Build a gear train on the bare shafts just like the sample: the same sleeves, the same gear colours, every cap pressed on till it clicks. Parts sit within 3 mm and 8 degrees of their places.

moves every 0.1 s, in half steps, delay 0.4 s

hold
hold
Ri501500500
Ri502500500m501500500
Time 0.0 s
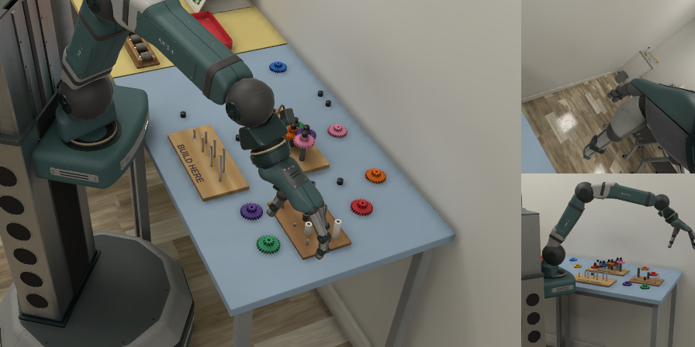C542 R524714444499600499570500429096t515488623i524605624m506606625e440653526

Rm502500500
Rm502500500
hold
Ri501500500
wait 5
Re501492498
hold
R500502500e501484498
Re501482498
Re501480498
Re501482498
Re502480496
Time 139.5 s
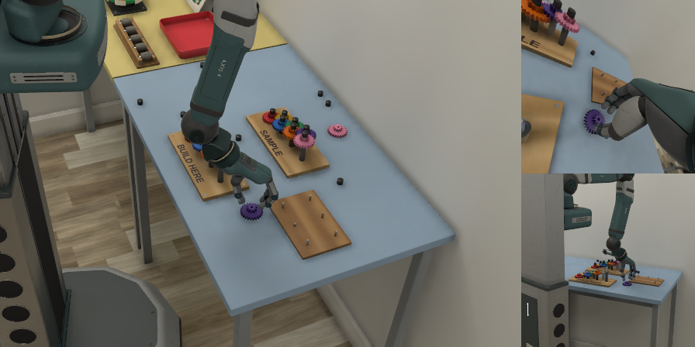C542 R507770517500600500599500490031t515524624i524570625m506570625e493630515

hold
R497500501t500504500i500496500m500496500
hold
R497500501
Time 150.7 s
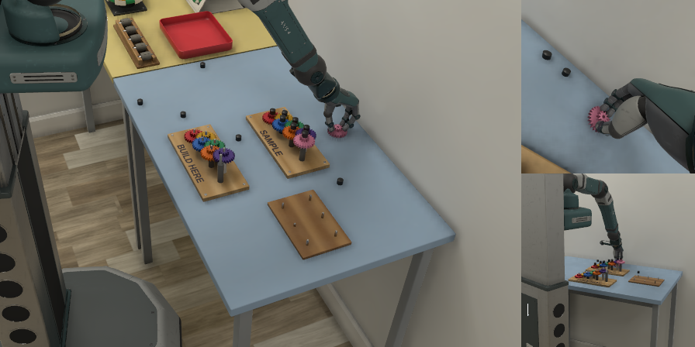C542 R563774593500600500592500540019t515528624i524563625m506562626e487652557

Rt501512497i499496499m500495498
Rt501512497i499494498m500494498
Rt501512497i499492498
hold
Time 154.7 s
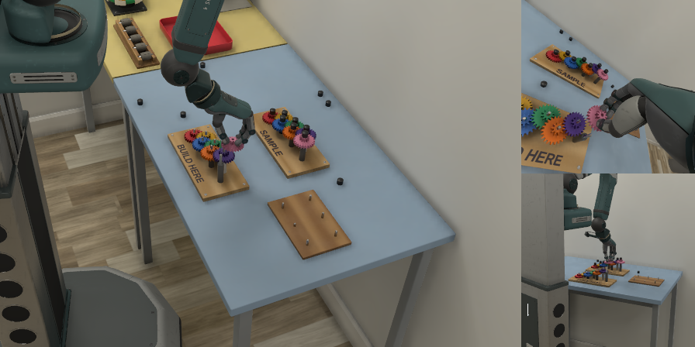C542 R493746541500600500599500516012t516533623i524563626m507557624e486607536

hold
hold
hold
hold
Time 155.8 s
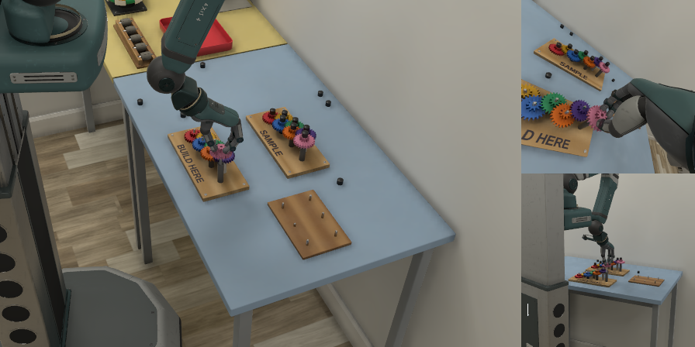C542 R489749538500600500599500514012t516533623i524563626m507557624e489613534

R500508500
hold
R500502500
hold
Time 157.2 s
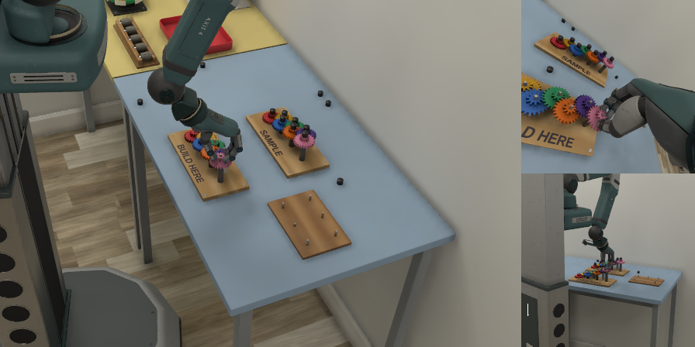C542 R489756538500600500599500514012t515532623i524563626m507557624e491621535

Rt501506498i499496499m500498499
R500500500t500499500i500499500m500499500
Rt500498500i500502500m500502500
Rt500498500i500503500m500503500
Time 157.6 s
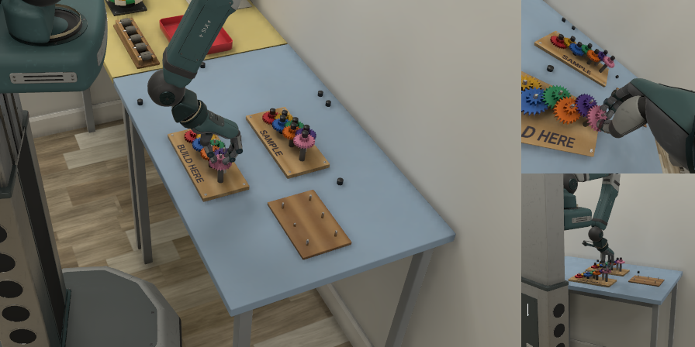C542 R489757538500600500599500514012t515532623i524562626m507556624e491622535

R500492500
R500482500
R501466507500498500500
R499456518500494500500t500501500m500504500
R499464540500486500500t500500501m500505501
R498482563500478500500i500499500
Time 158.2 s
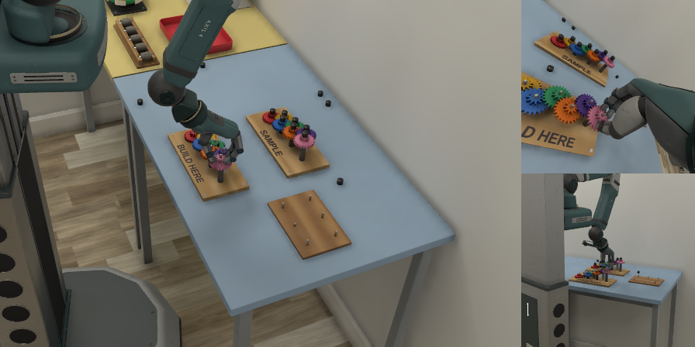C542 R489756538500600500599500514018t515530623i524565626m506559624e491621535

R494504587500470500500t500499501
R487520604500466500500
R476528612500464500500m500501500
R469530613500464500500
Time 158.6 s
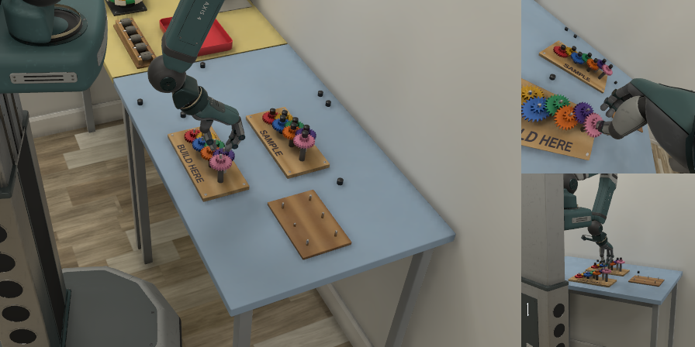C542 R489749542500600500598500519019t515530624i524566626m507562624e488613538

R459530610500464500500
R453530609502464501500
R446530605502464501500
R439530601502464501500
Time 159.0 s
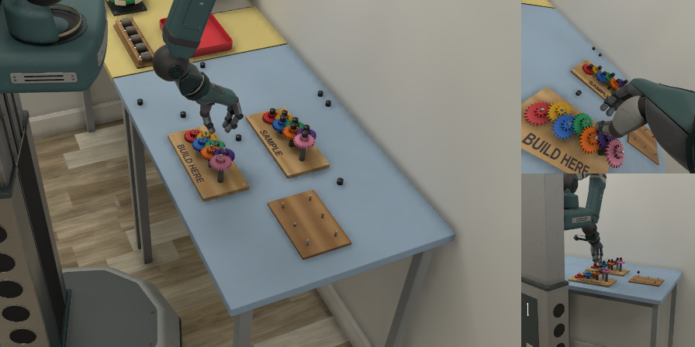C542 R486752561500600500591500541021t515529625i524565626m507564625e483614556

R433532594502466501500
R434532585502468501500
R444530565502476501500
R457526545502482501500
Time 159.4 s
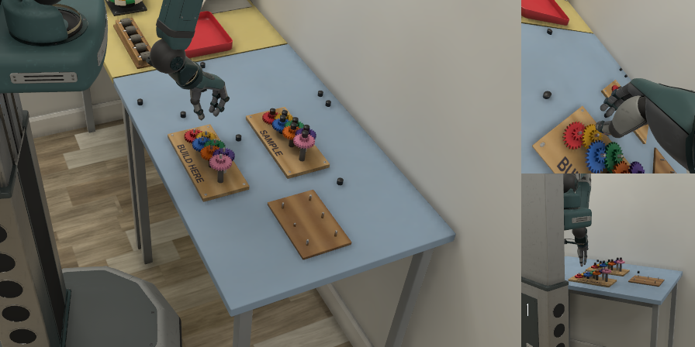C542 R478758583500600500577500563021t515529625i524565626m507565625e473620575

R475520525
R487514511500496500500
hold
R497502501
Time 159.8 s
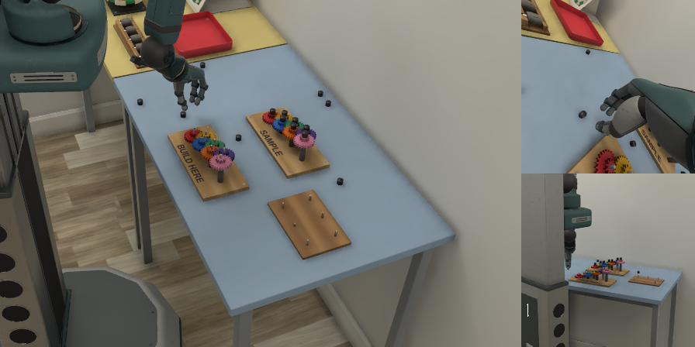C542 R465765599500600500562500579021t515529625i524565626m507565625e462626588

hold
hold
R500500500500500500500
hold
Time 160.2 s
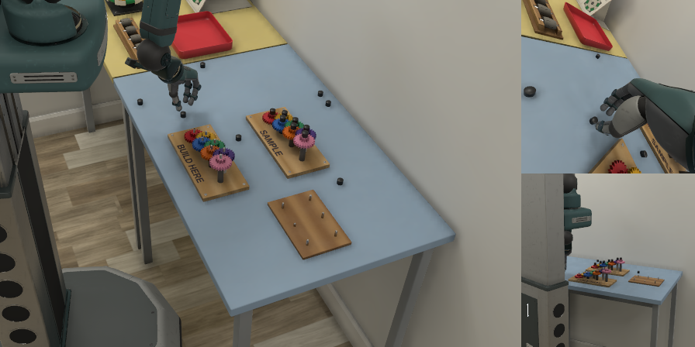C542 R462768603500600500558500581021t515529625i524565626m507565625e459629591

hold
R498510499
R498520499
R500530500
R502530501
R501524498
R500514500
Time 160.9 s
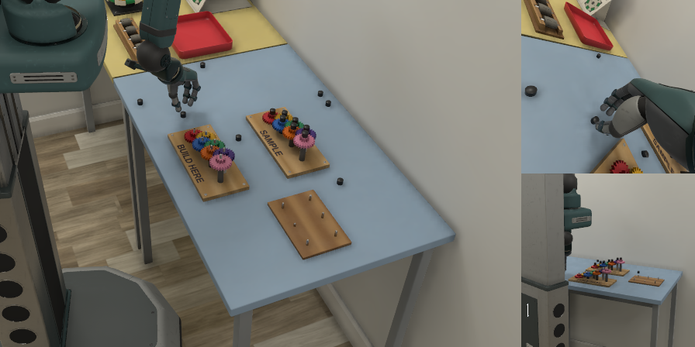C542 R462769603500600500558500581021t515529625i524565626m507565625e459629592

R500506500
R500502500
hold
hold
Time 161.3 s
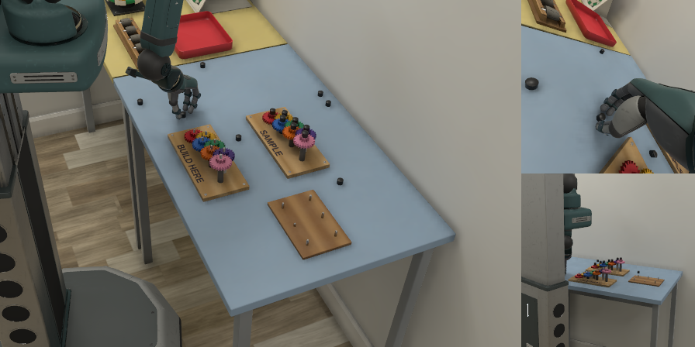C542 R462775603500600500558500581021t515529625i524565626m507565625e459635592

Rt501506500i500493500m500495500
hold
Ri500493499m500495500
Rt500505500i500493499m500495500
Rt500500499i500498499m500495500
Rm500495500
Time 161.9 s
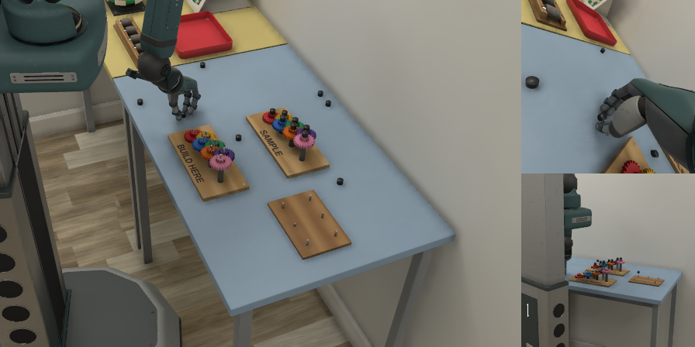C542 R462775603500600500558500581020t515530625i524564626m507564625e459636592

Rm500495500
Rt501512497i499494498m500497498
Rt502520494i498491497m499495496
Rt501515496i498493498m499497497
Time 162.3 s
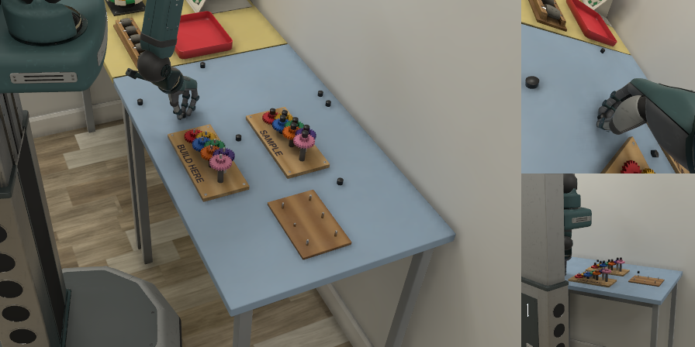C542 R462775603500600500558500581009t515534625i525557626m507558625e459636592

Rt501515495i498492497m499495497
Rt502516495i497489497m500493497
Rt502517494i498488496m500492496
hold
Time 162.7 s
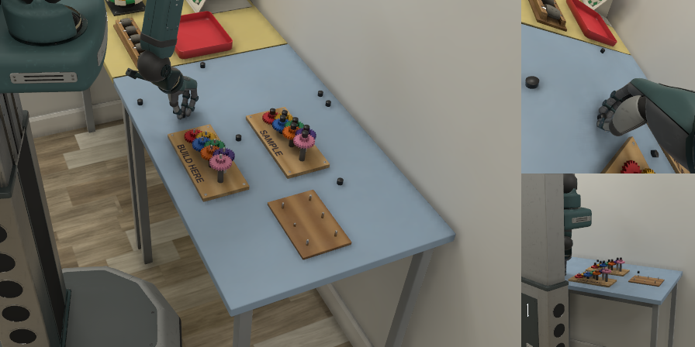C542 R462775603500600500558500581007t515535624i525557625m507556625e459636592

hold
Rt504517494i497490496
hold
Rt505517494
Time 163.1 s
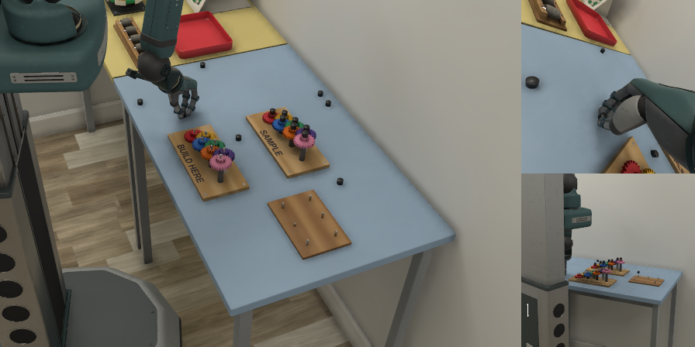C542 R462775603500600500558500581006t514536624i524557626m506556625e459636592

Rt505517494
hold
hold
hold
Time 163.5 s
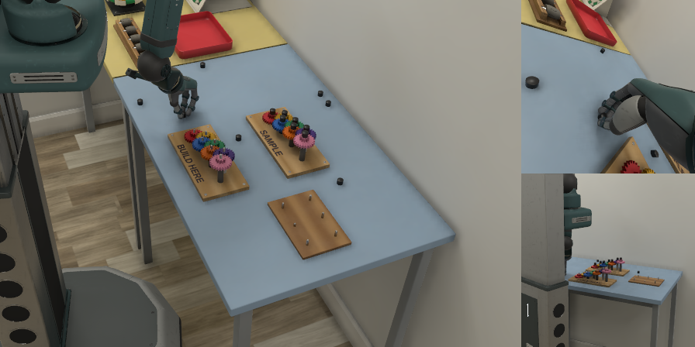C542 R462775603500600500558500581005t515536624i525556626m506556625e459636592

hold
hold
R501492498
R503482495500502500500
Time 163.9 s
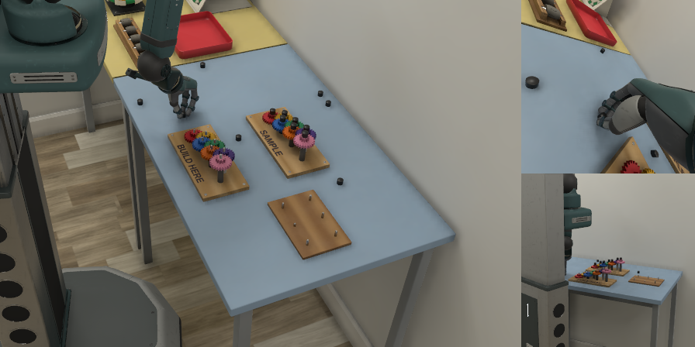C542 R462775603500600500558500581005t517536624i525557626m506555624e459636592

R510468482500506500500
R516460466500510500500
R526458444501518498500
R530462423501524498500
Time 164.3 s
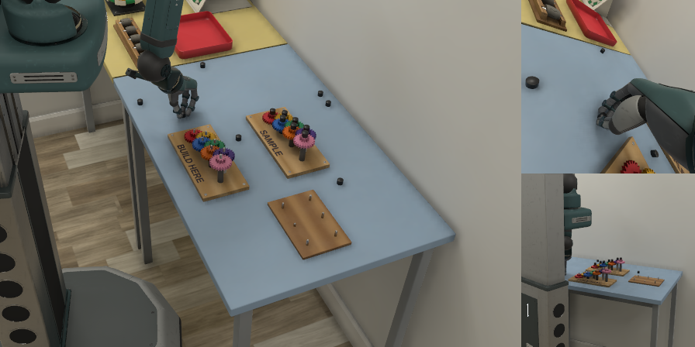C542 R462775603500600500558500581005t517536624i525557626m506555624e459636592

R530468414501526498500
R527478417501524498500
R517492434501520498500
R511502454501514498500
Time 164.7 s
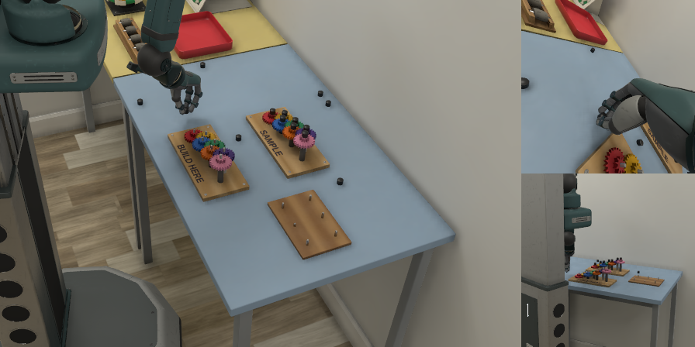C542 R465767596500600500564499577005t517536624i525557626m506555624e463629588

R507506474
R503506490
R501506498
hold
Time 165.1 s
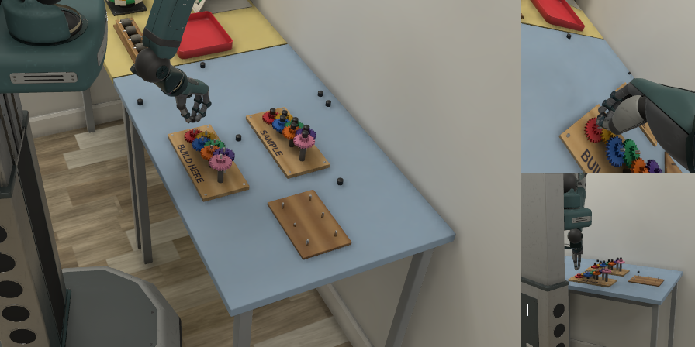C542 R470762580501600502576498565005t517536624i525557626m506555624e473627578

hold
R501500498
hold
hold
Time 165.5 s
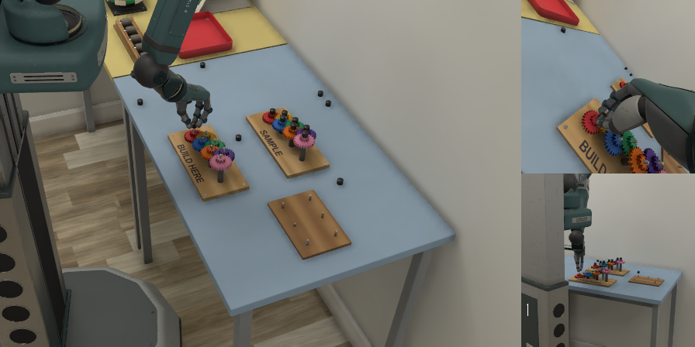C542 R471764577502600502578497563005t517536624i525557626m506555624e475630576

hold
R500502500504502497500
R498504499508502493500
R498510499510502490500
R498514499509502491500
R498514499
R498512499
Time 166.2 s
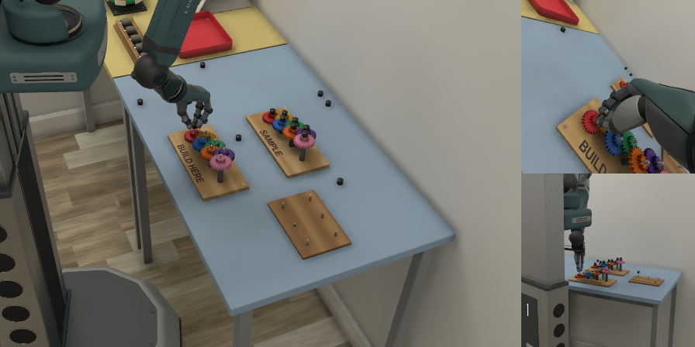C542 R471764577503600502578496562005t517536624i525557626m506555624e475630576

R500514500
R500514500
R500512500
R500512500
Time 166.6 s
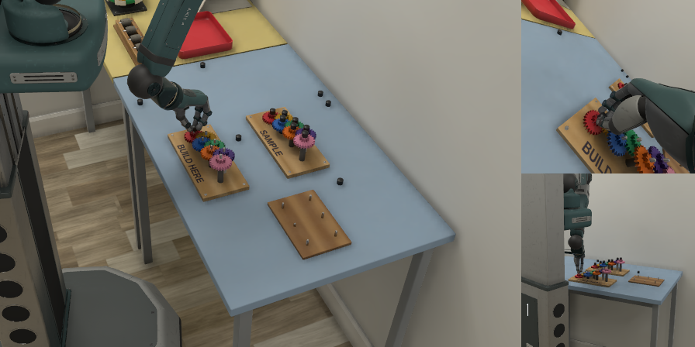C542 R471766577508599508579489561005t518536624i525557626m506555624e476637576

Rt500517494
Rt499517493
R500504500t497517493
R500498500m500495497
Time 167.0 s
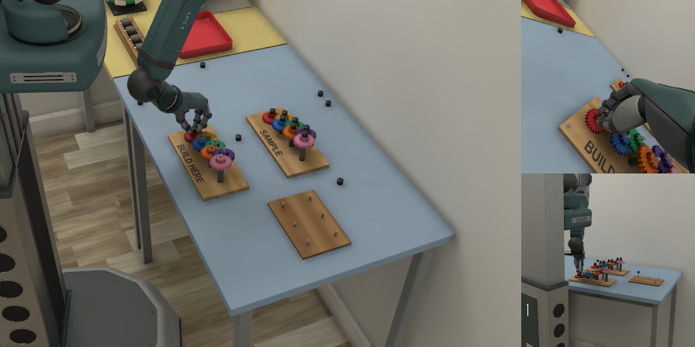C542 R471768577508599508579488561004t518536624i525557626m506554624e476639576

R500494500t496518493
R500490500
hold
hold
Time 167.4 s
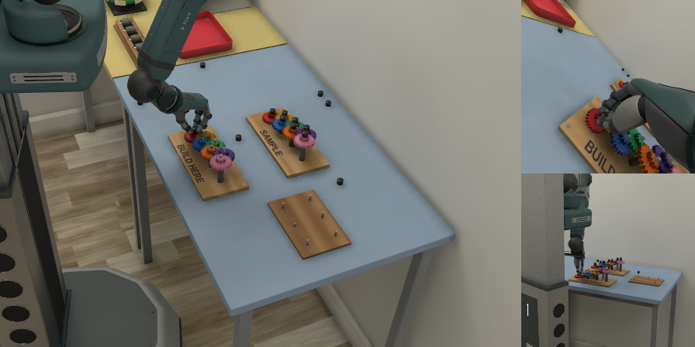C542 R471768577508599508579488561004t517537624i525557626m506555624e476639576

hold
R499496502t503508497i498495498m500497498
R500498500t501500500i500501500m500499500
Rt501498500i500502500m500502500
